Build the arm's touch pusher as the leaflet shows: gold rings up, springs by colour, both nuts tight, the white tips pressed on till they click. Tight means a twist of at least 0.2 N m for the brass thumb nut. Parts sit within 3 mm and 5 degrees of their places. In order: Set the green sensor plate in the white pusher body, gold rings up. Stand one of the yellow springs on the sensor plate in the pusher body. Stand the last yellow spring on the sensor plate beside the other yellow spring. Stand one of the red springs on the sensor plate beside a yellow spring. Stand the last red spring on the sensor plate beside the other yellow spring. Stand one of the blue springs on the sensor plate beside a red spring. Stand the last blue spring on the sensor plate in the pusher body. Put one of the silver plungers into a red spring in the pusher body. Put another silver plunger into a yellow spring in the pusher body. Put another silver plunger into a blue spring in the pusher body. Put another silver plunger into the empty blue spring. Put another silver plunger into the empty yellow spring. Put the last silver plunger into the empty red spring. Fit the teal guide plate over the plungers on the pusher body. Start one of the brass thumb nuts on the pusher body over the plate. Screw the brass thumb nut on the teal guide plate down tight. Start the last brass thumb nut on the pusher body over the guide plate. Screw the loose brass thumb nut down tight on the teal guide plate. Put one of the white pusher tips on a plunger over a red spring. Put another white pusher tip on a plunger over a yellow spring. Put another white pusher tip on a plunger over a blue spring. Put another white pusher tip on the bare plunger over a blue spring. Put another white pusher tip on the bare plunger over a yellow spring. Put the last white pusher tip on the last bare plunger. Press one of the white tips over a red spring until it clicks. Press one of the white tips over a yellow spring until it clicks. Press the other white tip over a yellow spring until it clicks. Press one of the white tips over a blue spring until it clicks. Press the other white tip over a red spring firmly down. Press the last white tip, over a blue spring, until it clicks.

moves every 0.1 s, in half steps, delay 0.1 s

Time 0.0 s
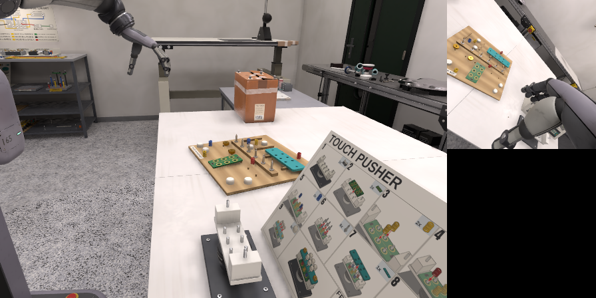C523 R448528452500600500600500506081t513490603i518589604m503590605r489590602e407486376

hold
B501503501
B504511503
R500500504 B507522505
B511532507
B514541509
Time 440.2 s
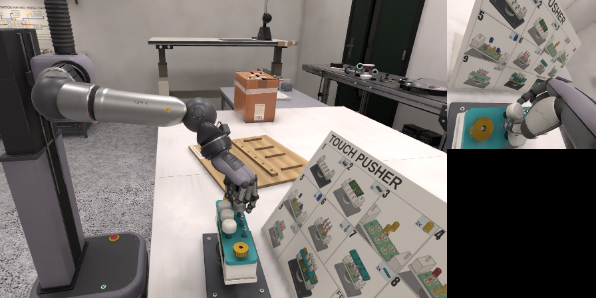C523 R509583377500600500581500441020t512517605i512561606m505538553r492535548e414534396

Rt500501500m500498506r500498505
Rm500500505r500499504
Rm500501504r500500503
Rm500500502
R499490503m500500502
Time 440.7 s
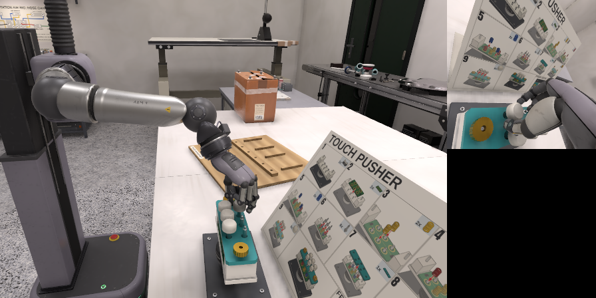C523 R509583377500600500581500441019t512518605i512562606m505536561r492534554e414534396

R499474503r500500501
R496458514500498500500e492502496
R493448534
R486460564500496500500
R482484593500494500500
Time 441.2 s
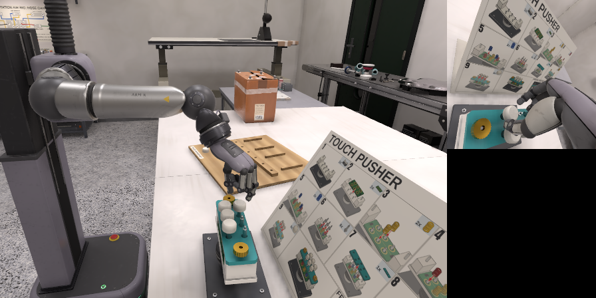C523 R508576382500600501581500442019t512518605i512562606m506536562r492534555e412534395

R478506613500492500500
R477518622500492500500
R478522624500492500500
R476522625501492502500
R476520625501492502500
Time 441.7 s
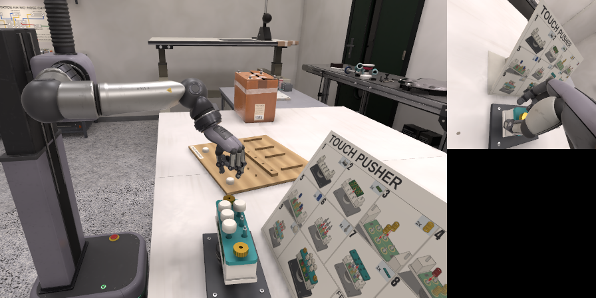C523 R503579408501600500585500447019t512518605i512562606m506536562r492534555e411534394

R475520623501492502500
R477520622500492500500
R478520624500492500500
R478522624500492500500e545488527
R476522625500492500500e549486532
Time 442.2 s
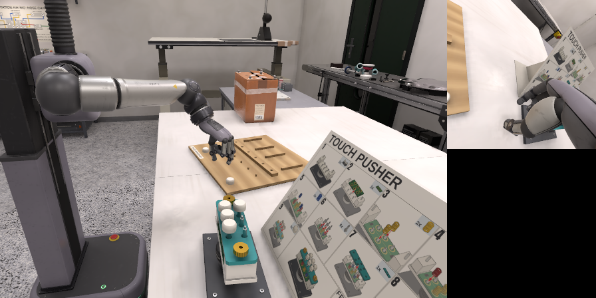C523 R497584439500600500588500453019t512518605i512562606m506536562r492534555e418531399

R476522625503492501500
R475520623503492501500
R477520622500492500500
R477520622500492500500
R476520625500492500500e565488573
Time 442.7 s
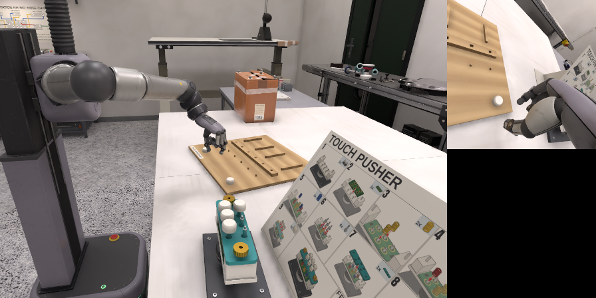C523 R492589463500600500591500458019t512518605i512562606m506536562r492534555e432526410

R476520625502492499500e564496581
R475522623500492500500e561500585
R477522622500492500500
R477520622500492500500
R476520625502492499500
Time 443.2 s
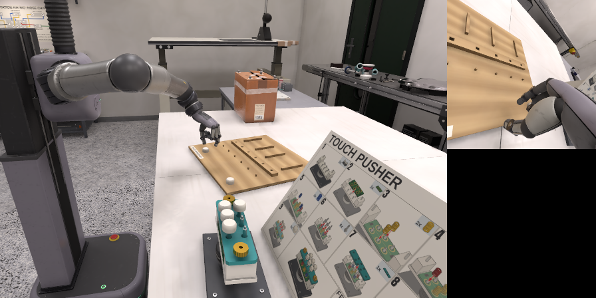C523 R487594491500600500593500463019t512518605i512562606m506536562r492534555e445525430

R476520620502492499500e536510604
R476520614500494500500e528516600
R480522594500494500500e521522584
R485530567
R492530537
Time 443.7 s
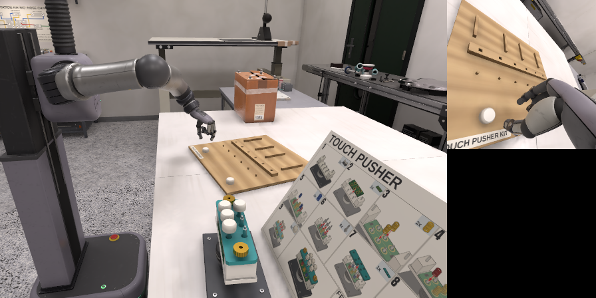C523 R482600514500600500595500467019t512518605i512562606m506536562r492534555e451529451

R497520516
hold
hold
hold
R497520499500498500500t500497500i500502500
R497540499
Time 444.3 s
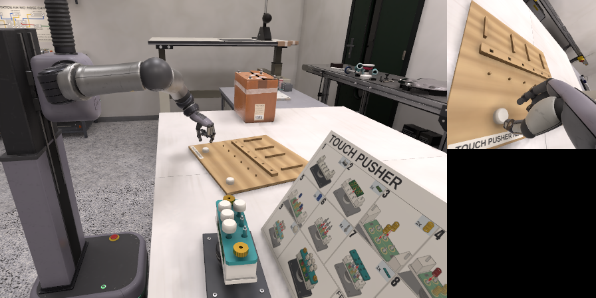C523 R482602516500600500595500468019t512518605i512562606m506536562r492534555e452531453

R497552499
R498546501
R498530501
hold
hold
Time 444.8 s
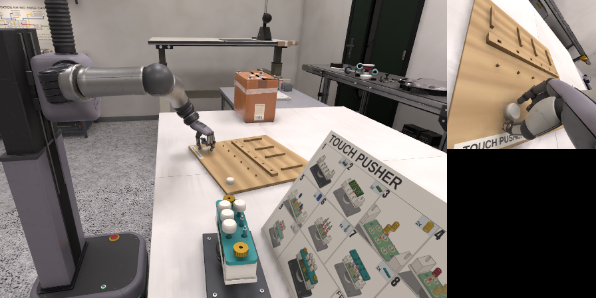C523 R482612516500600500595500468022t512515605i512564606m505536563r492534555e452535455

hold
Rt500506500i500495500
Ri500494500
Rt500507500i500493500
Rt500506500i500493500
Rt501503500i501493500
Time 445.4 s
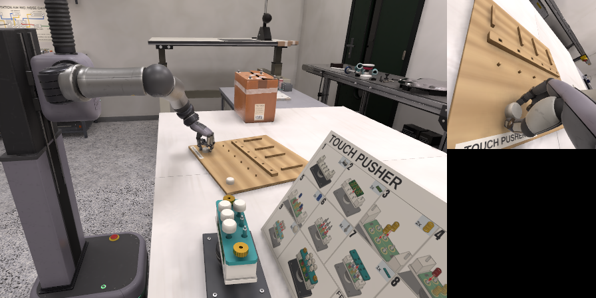C523 R482612516500600500595500469014t512521605i512558606m506536563r492534555e452535455

Rt501504499i501495499m500500499
Rt501509497i501491497m500500498r500500498
Rt501510497i501491497m500500497
R498496501t500512497i501490497m500500497r500500497
R498484501m500500497
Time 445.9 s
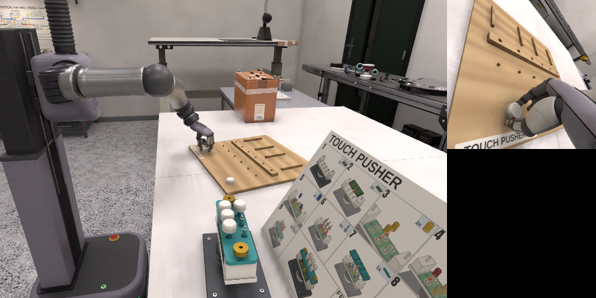C523 R482612516500600500595500468012t513522604i512556606m506537560r492534554e452535455

R499466498t501510498m500500497r500500498e498486488
R503444484r500500498e495474472
R505430465500502500500m500500497r500500498e490466448
R511430433500504500500
R515440408500506500500m500500498r500500498
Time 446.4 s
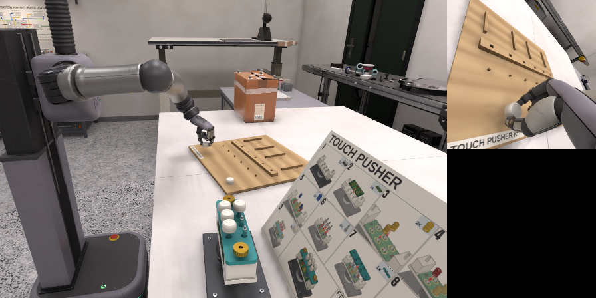C523 R483602512500600500595500468012t513522605i512556605m506537556r492534550e451529447

R519450390500508500500t500511498m500500498r500500498
R519454385500508500500e458480398
R519454385500506500500e452490398
R519454385498506501500m500501499r500501499e447496402
R519454385498508501500
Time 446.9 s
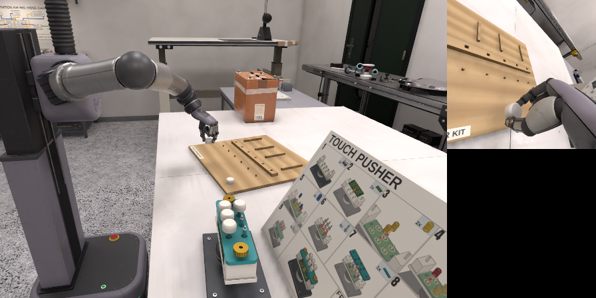C523 R487591487500600501593500463012t512522605i512556605m506537553r492534548e441524424

R519456385498508501500
R519458385500508500500
R519460385500506500500r499501499
R519464383500508500500
R521466383497508499500
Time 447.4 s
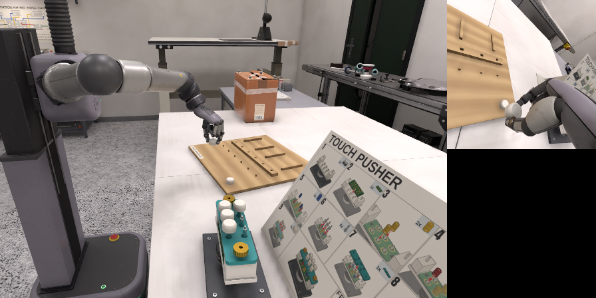C523 R492581460500600501591501458012t512522605i512556605m506538553r491535547e427525406

R520470381497508499500
R520472381498508501500
R519478379500508500500
R521482378500508500500
R521484378499508498500
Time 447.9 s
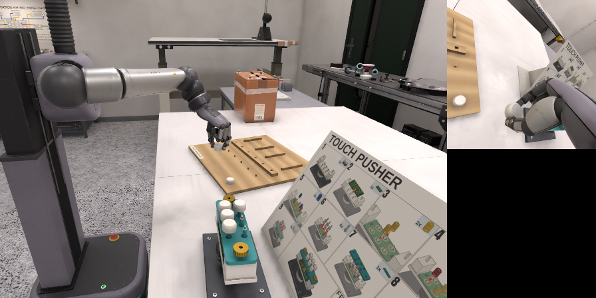C523 R497575433500600501588501453012t512522605i512556605m506538553r491536547e415530397

R521486378497508499500
R521490378498508501500
R521494378500508500500
R521498378500508500500
R521500378499508498500
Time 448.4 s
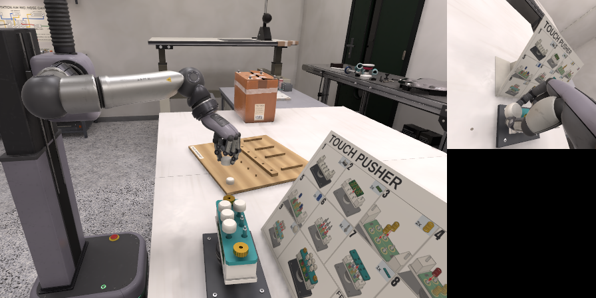C523 R503573405500600501585501447012t512522605i512556605m506538553r491536547e410533394

R521498378497508499500
R522498380497506499500e517498507
R521498385498506501500e525498512
R518502394500506500500e533496516
R513512421499506498500
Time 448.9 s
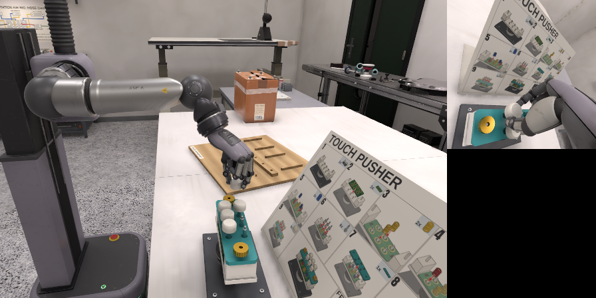C523 R508574378499600501582501443012t512522605i512556605m506538553r491536547e414533396

R508522451
R503520478
hold
hold
hold
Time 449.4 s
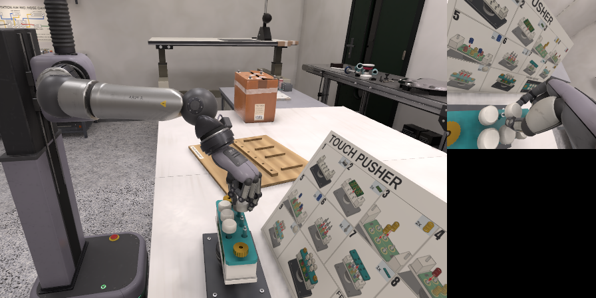C523 R509577369500600501581500441012t512522605i512556605m506538553r491536547e416533397

hold
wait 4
R499506503
R499512503
R499518503
R498520501
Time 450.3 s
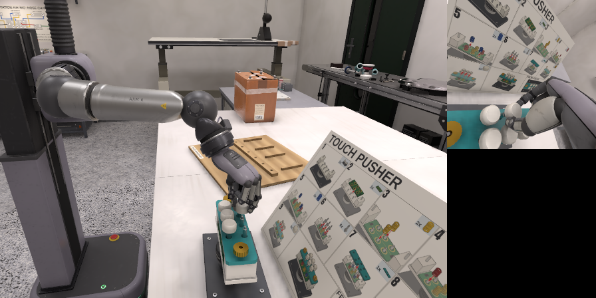C523 R509579369500600501581500441012t512522605i512556605m506538553r491536547e416533397

R498520501
R498518501
R499512503
hold
hold
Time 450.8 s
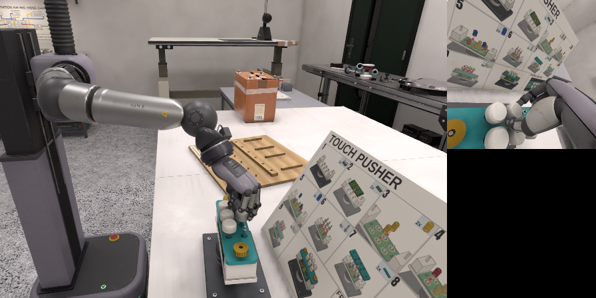C523 R509583369501600501581500441012t512522605i512556605m506538553r491536547e416534397

Rt502511497r500501500
hold
Rt502508498i501492498
Rt500503500i500497500r500499500
Rt499499500i500501500
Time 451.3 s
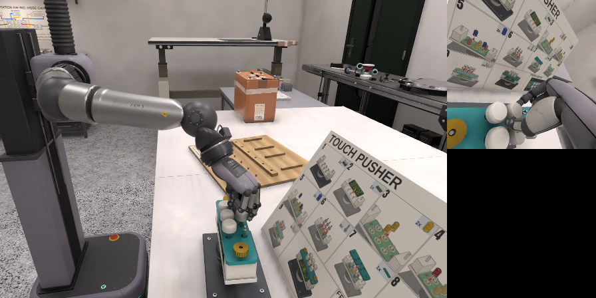C523 R509583369500600501581500441013t512521605i512557606m506538553r491536547e416534397

Rt499498500i500502500
Rt500497500i500503500
Rt500496500i500504500
Rm500499504r500499504
Rt501498500m500498506r501499506
Rt501500500i501500500m500499506r501499506
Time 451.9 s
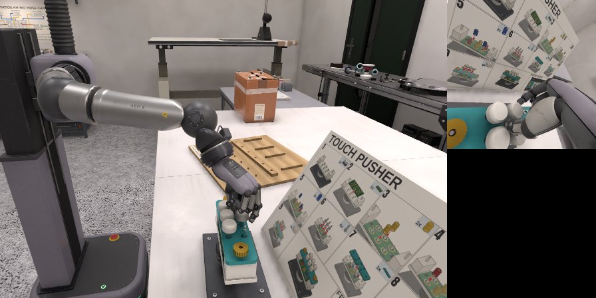C523 R509583369500600501581500441019t512517605i512562606m506537555r491535549e416534397

Rm499500505r500499505
Rm499501504
Rr500500502
R499494503
R499482503
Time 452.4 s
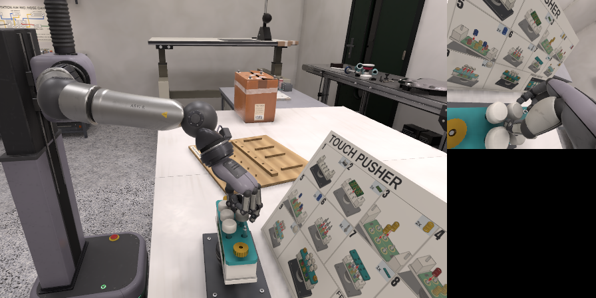C523 R509583369500600501581500441019t512517605i513562606m505537562r492534555e416534397

R500468506
R498458526
R497458552
R495480584500502500500
R493508608
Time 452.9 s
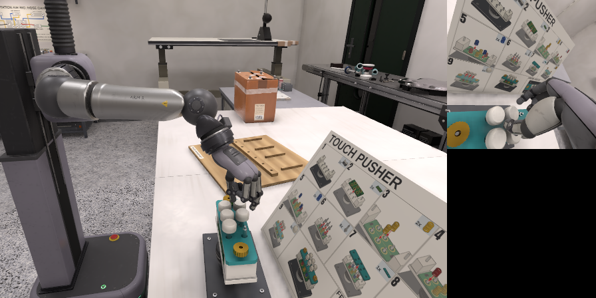C523 R509576374501600501581500441019t512517605i513562606m505537562r492534555e414533396

R493528621
R495534625500502500500
R495536625
R493536625501502502500
R493536625501502502500
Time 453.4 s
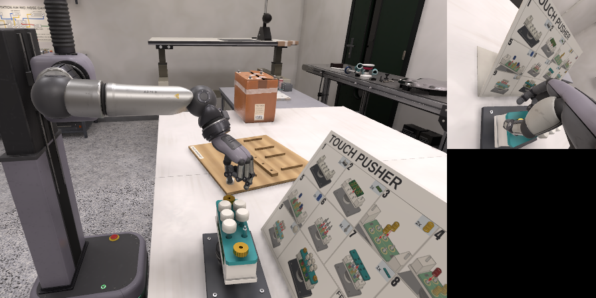C523 R508583401501600500580500440019t512517605i513562606m505537562r492534555e416532397

R493536625e540494524
R495534625500502500500
R495534625
R495534625
R493536625502502499500
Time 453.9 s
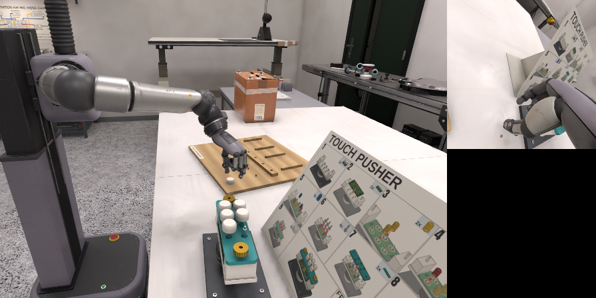C523 R507591429500600500579500439019t512517605i513562606m505537562r492534555e426530405

R493534619
R494534610500502500500e556502557
R495538582
R497538552
R498528524
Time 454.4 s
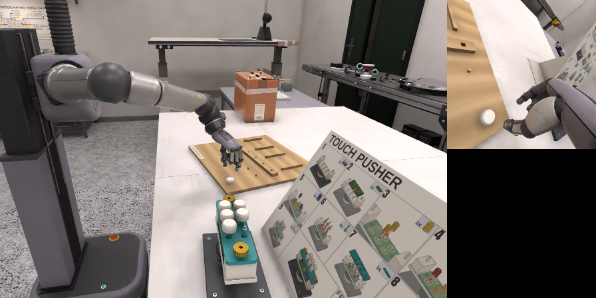C523 R505600452500600500578500438019t512517605i513562606m505537562r492534555e437530416

hold
hold
hold
hold
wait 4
R499518498t500498500i499502500
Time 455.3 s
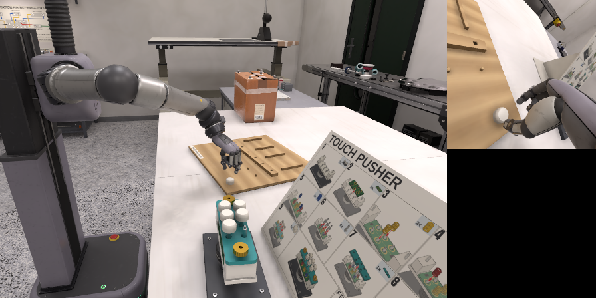C523 R505602454500600500578500438019t512517605i513562606m505537562r492534555e438531417

R499540498
R500552500
R501548502
R499530503
hold
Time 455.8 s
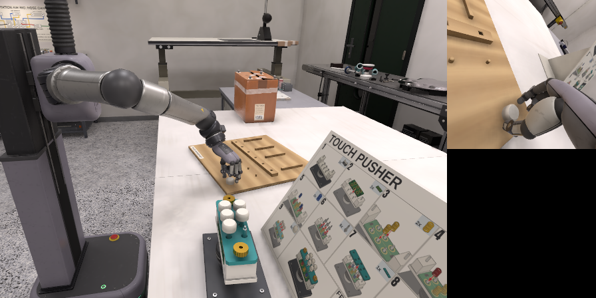C523 R506612454500600500578500438022t512516605i512563606m505537562r492534555e440534419

hold
hold
Rt500506500i500493500
Rt500507500
Ri500492500
Rt500506500i500492500
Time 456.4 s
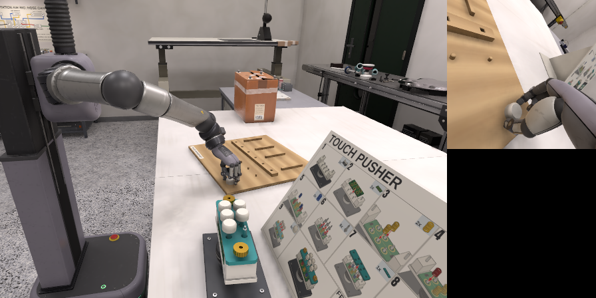C523 R506612454500600500578500438014t512521605i513558606m505537562r492534555e440534419

Rt500503499i500495499
Rt501507498i501491497m500500499r500500499
R498496501t501510497i502490496m500500497r500500497
R498482501
R499464498t501511498m500500497
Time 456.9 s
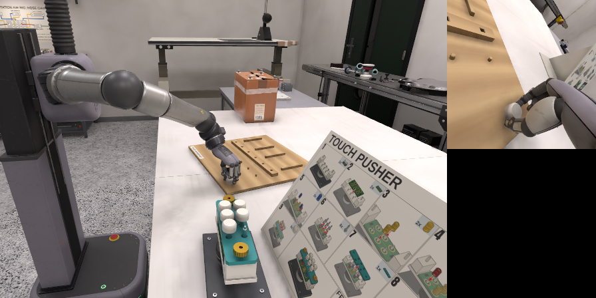C523 R505612454500600500578500438012t513521605i513555605m505537560r492534553e440534419

R499440485i501490498m500500497r500500498
R500424468r500500498e468482462
R502418438m500500497r500500498
R503422412
R503426398500498500500m500500498r500500498
